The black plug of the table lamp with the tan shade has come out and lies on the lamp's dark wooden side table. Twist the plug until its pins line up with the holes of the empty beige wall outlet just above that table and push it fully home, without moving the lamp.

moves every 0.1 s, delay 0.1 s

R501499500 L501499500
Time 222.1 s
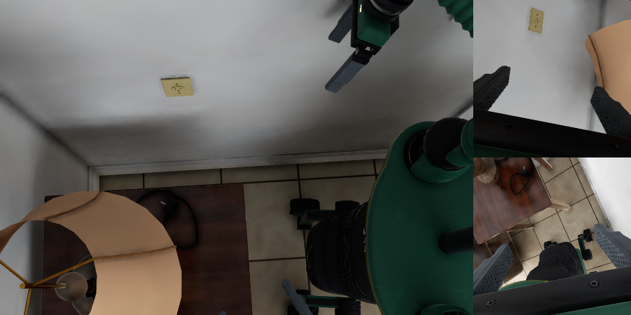C576 R548723353468592478514528595110e624681315 L511727246455538581411491455110e609680224

L501503504498502501500
L501510509494506503473
L501519516490510506500
L500527522486514508460
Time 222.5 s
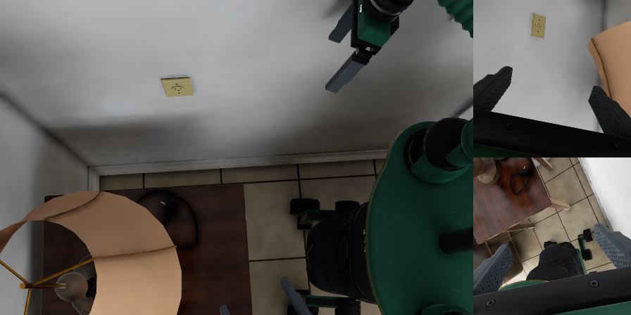C576 R548723353468592478514528595110e624681315 L511731250460542581409483463090e607680224

L500533525483516509474
L499536525482518511500
L499537524482519512500
L499537523482520513500
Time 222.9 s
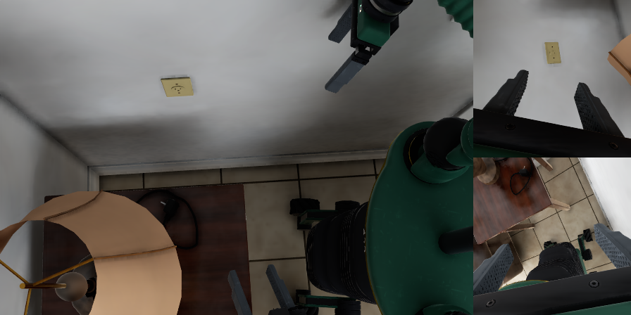C576 R548723353468592478514528595110e624681315 L510749262474559576408462499064e600681223

L498537521483520513500
L497537520483520513500
L496537519483520514500
L494536518484520515500
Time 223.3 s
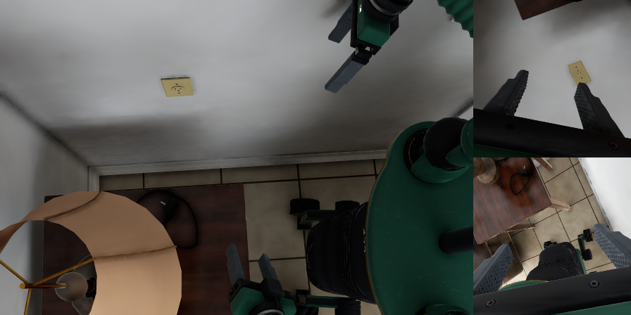C576 R548723353468592478514528595110e624681315 L508763269482571568419450531064e592682223

L493535516485520515500
L491535516485520515500
L489535515485520516500
L488535515486519516500
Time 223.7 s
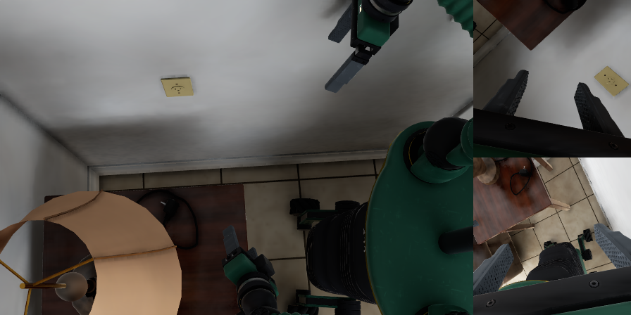C576 R548723353468592478514528595110e624681315 L504779276485581556446445564064e582685225

L486535515486519516500
L484534515487520517500
L482534516487520518500
L480535515487519518500
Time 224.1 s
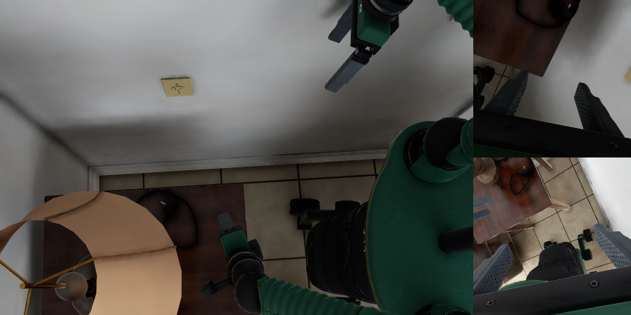C576 R548723353468592478514528595110e624681315 L497794283480587545481451585064e571691229

L478535516488519518500
L476535516488519519500
L474535516488518520500
L473536516489517521500
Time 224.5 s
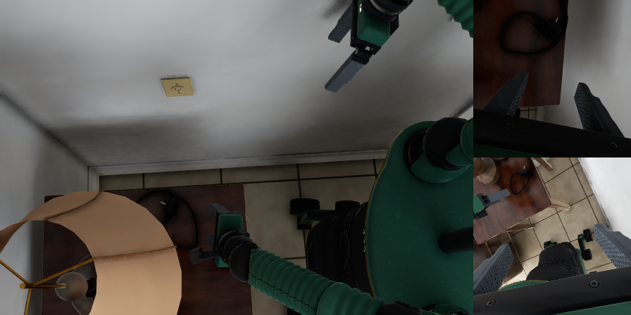C576 R548723353468592478514528595110e624681315 L487810290468587537517467593064e561699236

L473535515490516521500
L473533512491513520500
L475528509492510518500
L478524506493508516500
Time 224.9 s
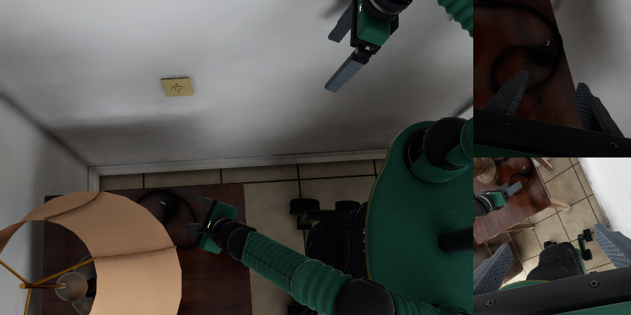C576 R548723353468592478514528595110e624681315 L475824297452581534543488589064e552710245

L483518503495505513500
L487513500497503510500
L493507498498501507500
hold
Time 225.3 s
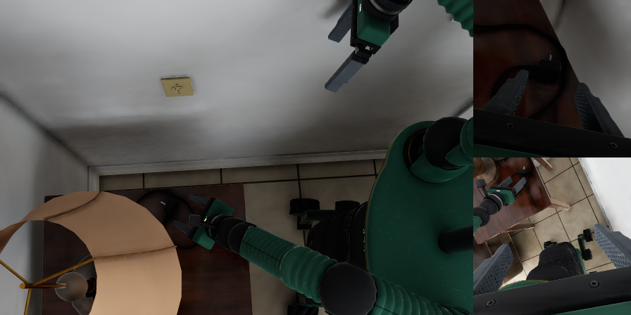C576 R548723353468592478514528595110e624681315 L470831298443575533550500587064e549717250

hold
hold
hold
L500499499
L500499499500500500492
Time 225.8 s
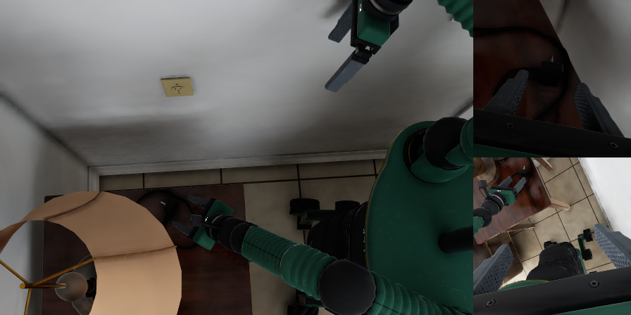C576 R548723353468592478514528595110e624681315 L469831298442575532549500587064e549717250

L498502500500499500500
L494506503501498500500
L490510505501496500500
L489512505500494500500
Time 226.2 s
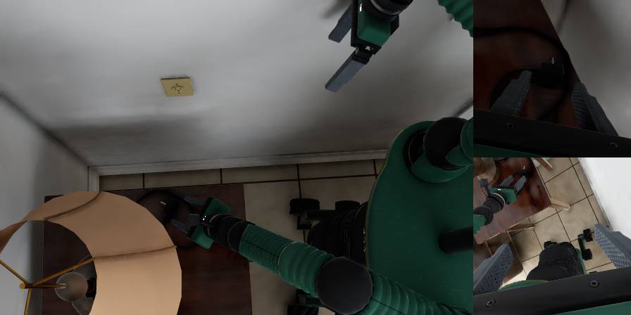C576 R548723353468592478514528595110e624681315 L467834299441575531547500588056e548721253

L489512505500495500500
L490512505500497500500
L491511504
L493509503
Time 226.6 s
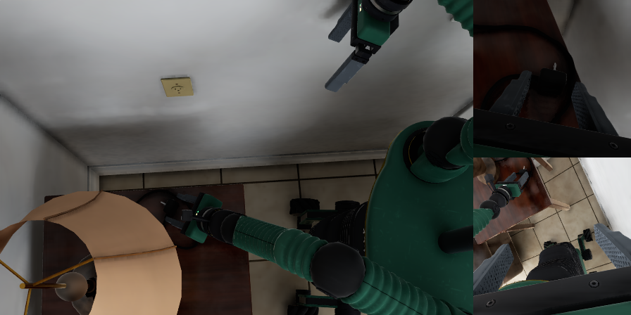C576 R548723353468592478514528595110e624681315 L462840302440575528542500591056e547728259

L495506502
L496504501
L498502501
hold
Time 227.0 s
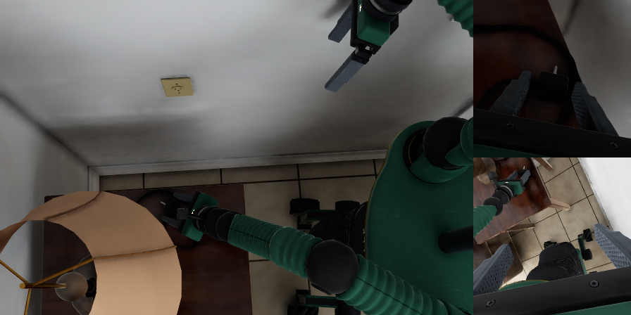C576 R548723353468592478514528595110e624681315 L460842302440575528542500591056e546731259

hold
L501498499500500500460
L500498499500500500460
L500498499500500500460
L501498499500500500460
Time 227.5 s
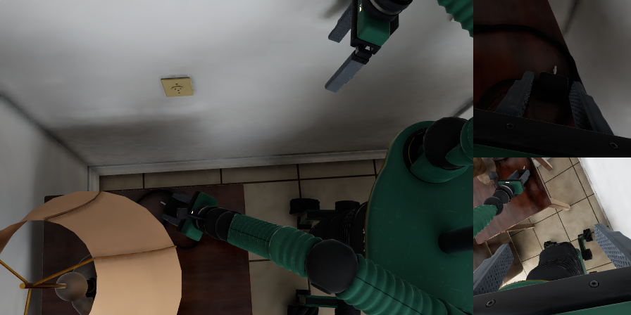C576 R548723353468592478514528595110e624681315 L460842303440575528542500591040e546731260

L501498499500500500490
L501498499501500500490
L501498499501500500490
hold
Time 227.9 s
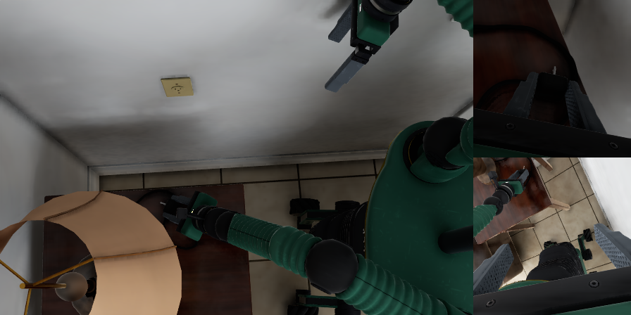C576 R548723353468592478514528595110e624681315 L460842302440575528542499591039e546731259

hold
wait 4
L501497499
hold
L501497499
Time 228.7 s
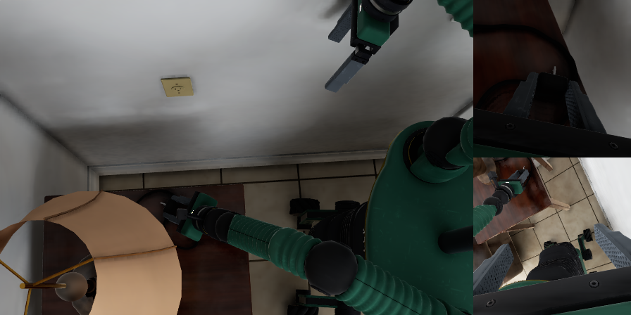C576 R548723353468592478514528595110e624681315 L460842302440575528542499591039e546731259

hold
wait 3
Le497501495
L501497499
L501493499500500501500e499497495
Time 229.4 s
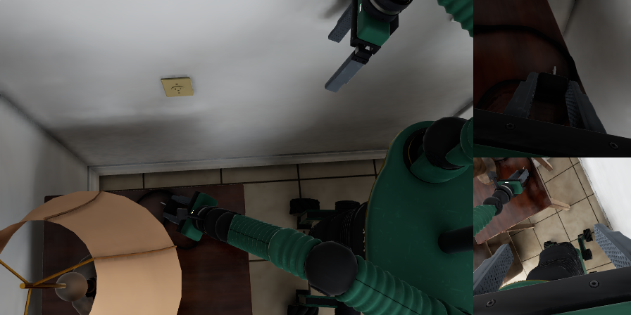C576 R548723353468592478514528595110e624681315 L460842302440575528542499591039e545731258

L501486500e502492498
L502479502498503504500e506487500
L504472505495507509500e509483502
L505469510493510515500
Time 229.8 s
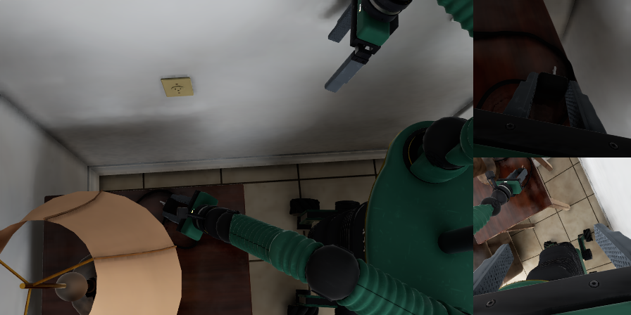C576 R548723353468592478514528595110e624681315 L461834304437572529546505588039e547725257

L505469514491513519500
L507471518490515522500
L508472521490516522500
L507473523491516522500e504499505
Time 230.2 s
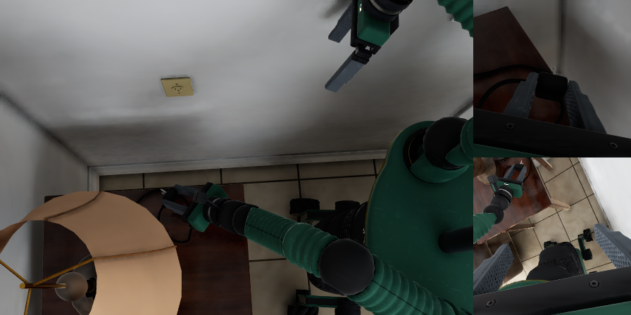C576 R548723353468592478514528595110e624681315 L463822311425556534558532575039e552721261

L507476524491515522500e498503499
L508478526490515522500e497506501
L509479528490515522500e496509503
L508481530490516522500e496511505
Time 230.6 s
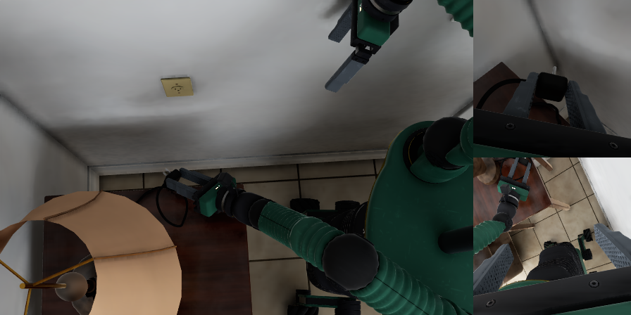C576 R548723353468592478514528595110e624681315 L466815321419540543559557557039e552722262

L507482529491516522500e494514503
L508484530491516522500e493516503
L507486529491516522500e494517504
L506488529490516522500e493519504
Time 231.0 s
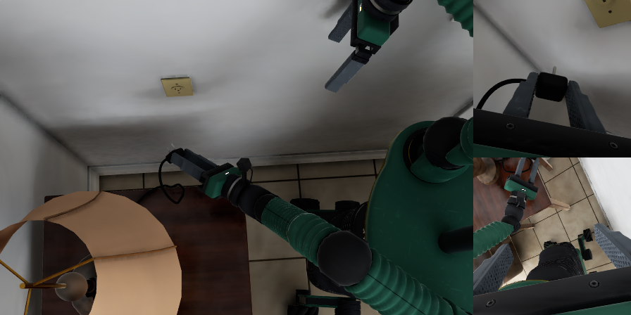C576 R548723353468592478514528595110e624681315 L469807335422519559545583532039e550728263

L506490529490515522500e492520501
L505491527490515522500e491521499
L504493525490516522500e491522499
L503495521491515520500e493521501
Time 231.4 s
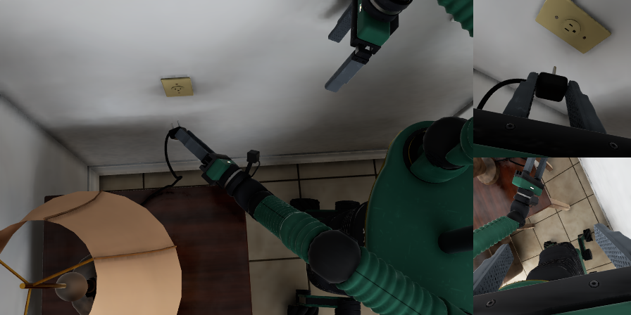C576 R548723353468592478514528595110e624681315 L470805347433506574520597511039e547736264

L502496518493513517500e495518500
L502497513494509513500e495516500
L501498507496506510500
L501498503498504506500
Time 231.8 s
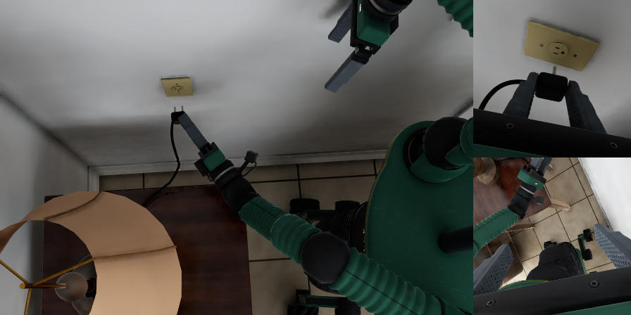C576 R548723353468592478514528595110e624681315 L471804353443501582503600501039e545742264

L501498501499502502500
hold
hold
L500498503
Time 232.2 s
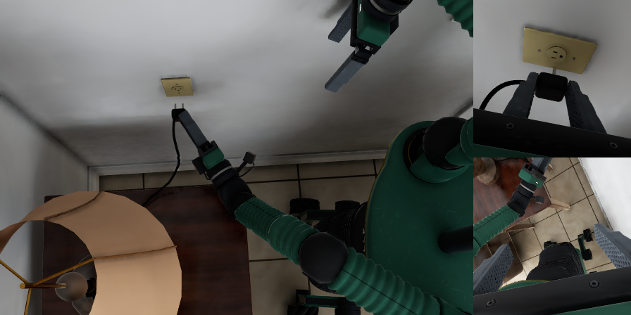C576 R548723353468592478514528595110e624681315 L471804354445500583499600499039e545743264

L499498507e498507500
L499499511e498509500
L499499513501501499500e498511500
L500498512e499510502
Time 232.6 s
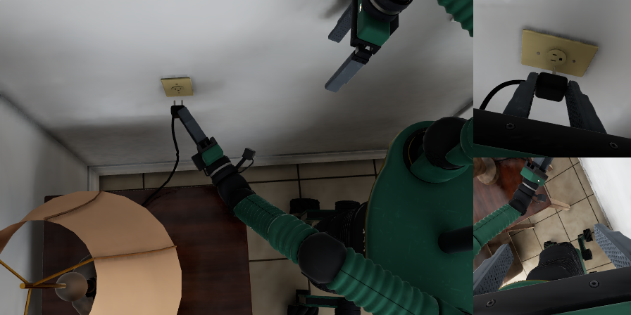C576 R548723353468592478514528595110e624681315 L470805359445500584500600500039e544746264

L501498509500500500500e500507503
L501498506e500505502
L501497505e499504499
L501498504
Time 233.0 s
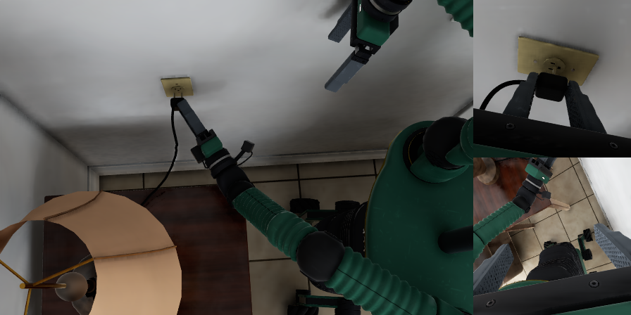C576 R548723353468592478514528595110e624681315 L470805362445500584500600500039e544748265

L500498504
L501498505
L501497506e499506500
L501497506
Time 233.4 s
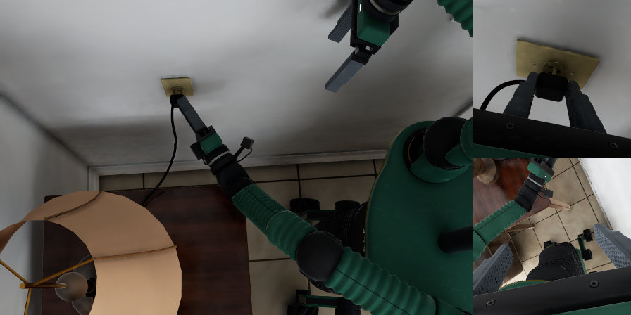C576 R548723353468592478514528595110e624681315 L470805364445500584500600500039e544750265

L500498506
L501498506
hold
hold
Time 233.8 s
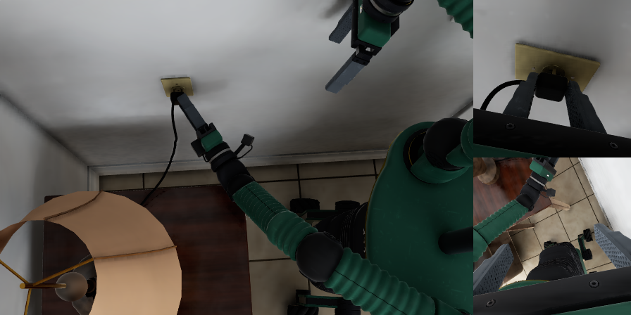C576 R548723352468592478514528595110e624681315 L469805365445500583500600500039e544751265

R501499501
Le496505493
Le491510487
Le490512484
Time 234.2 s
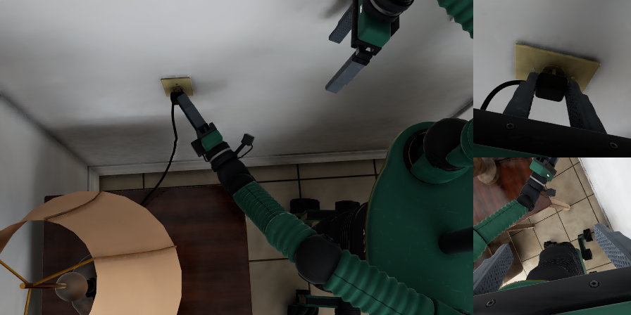C576 R548723352468592478514528595110e624681315 L469805365445500583500600500039e543752262

Le491513485
Le491516484
Re499502501 L501498504e494514487
L501497506
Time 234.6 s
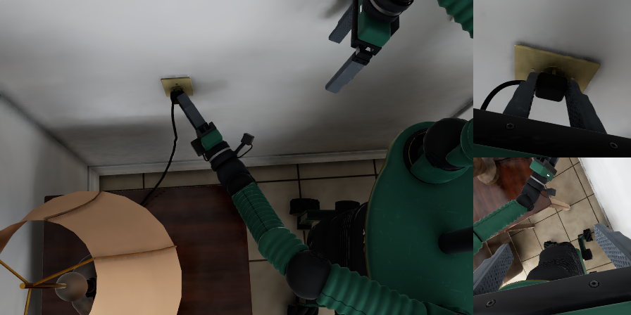C576 R548723352468592478514528595110e624681315 L469805366445500583500600500039e539757256

L500497508
L500497510
L500497511
L500497512
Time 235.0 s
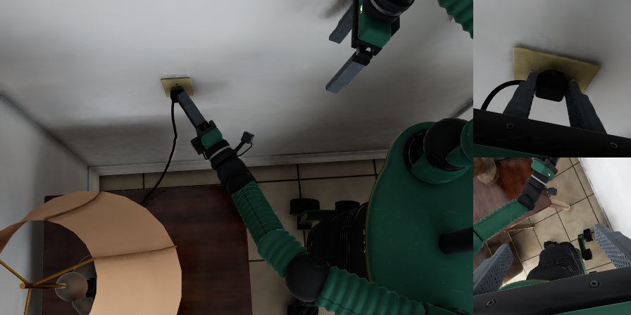C576 R548723352468592478514527595110e624681315 L469805367445500583500600500039e539758256

L500497514
L500497515
L500497517
L500497519
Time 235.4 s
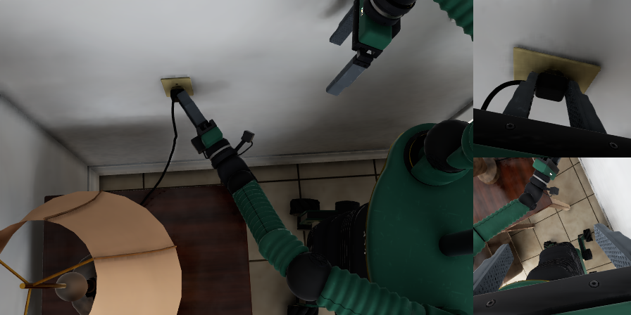C576 R549723351468592478514527595110e624681315 L469805367444500583500600500039e540759257

L499497522
L499497523
L500501504499500500500
hold
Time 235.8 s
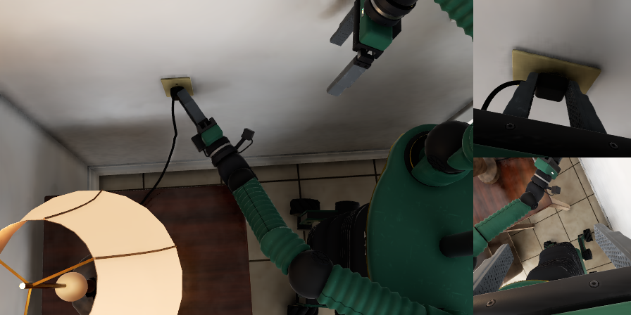C576 R548723351468592478514527595110e624681315 L469805368444500583500600500039e540759259

hold
L500501506
hold
hold
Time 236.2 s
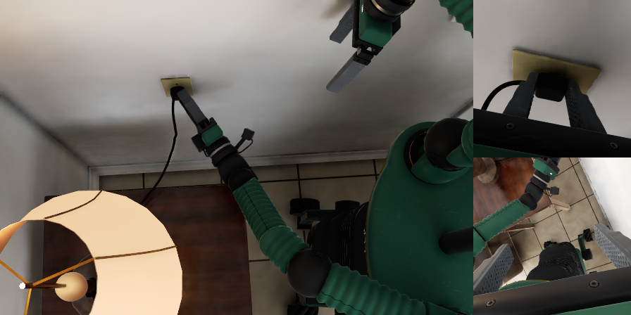C576 R549723352468592478514527595110e624681315 L469805368444500583499600500039e540759258

L500501502
L500501499
L501501498
hold
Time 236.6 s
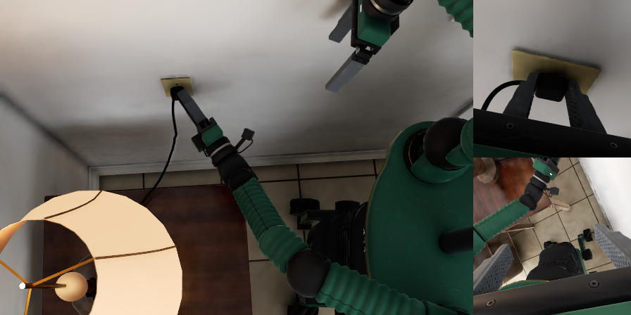C576 R548723353468592478514528595110e624681315 L469805368444500583499600500039e540758257

hold
hold
L501498498500500500500
hold
hold
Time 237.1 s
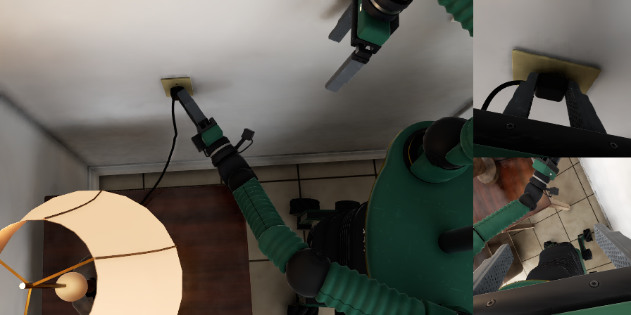C576 R548723353468592478514528595110e624681315 L469805368444500583500600500039e540758257

hold
L501497498
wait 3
L501498498500500500522
hold
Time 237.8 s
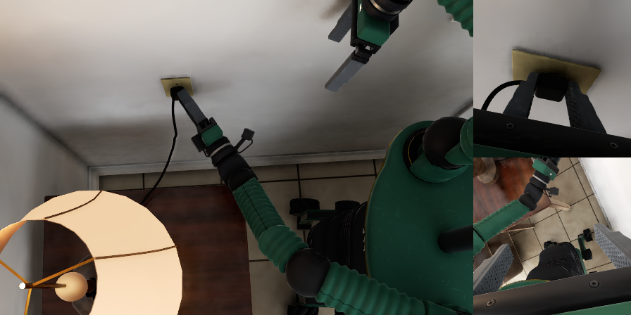C576 R548723353468592478514528595110e624681315 L469805368444500583500600500046e540758257

L501497499
hold
L502498499
L503500495
L506501490
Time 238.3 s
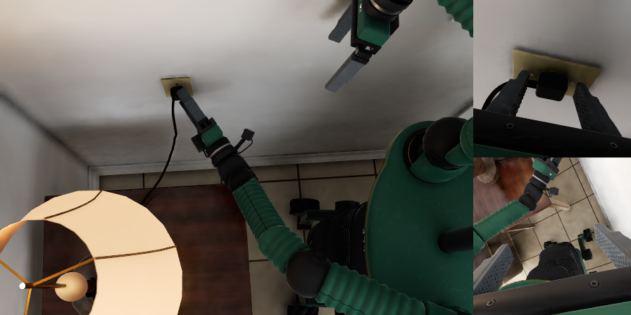C576 R548723353468592478514528595110e624681315 L470805367444500583500600500061e540757257

L511500483
L516499476
L520498470
L522498467
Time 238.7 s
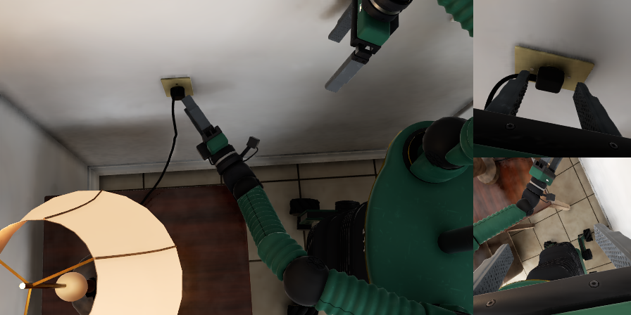C576 R548723353468592478514528595110e624681315 L476805358444500583500600500061e537751250

L521498469
L518498474e496490479
L513498482
L509498488
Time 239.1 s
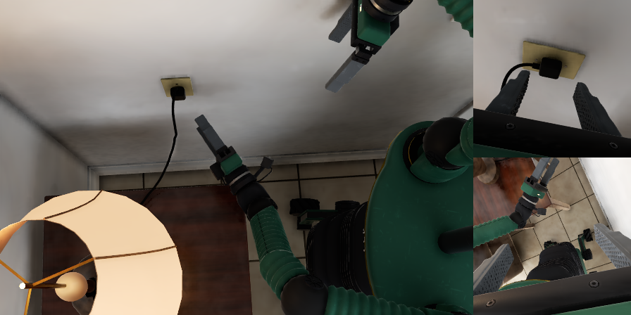C576 R548723353468592478514528595110e624681315 L482805348443500582500600499061e536746242

hold
L502498498
hold
hold
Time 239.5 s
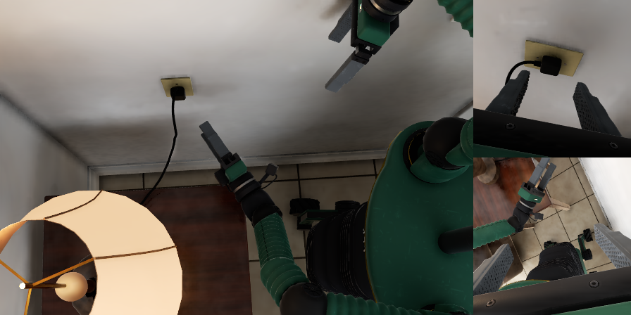C576 R548723353468592478514528595110e624681315 L484805346444500583500600500061e536746241

hold
hold
hold
hold
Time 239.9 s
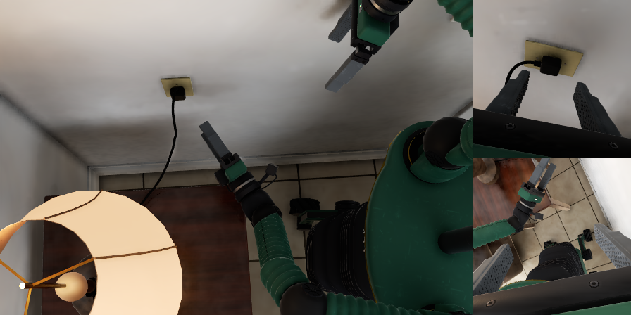C576 R548723353468592478514528595110e624681315 L484805346444500583500600500061e536746241

hold
hold
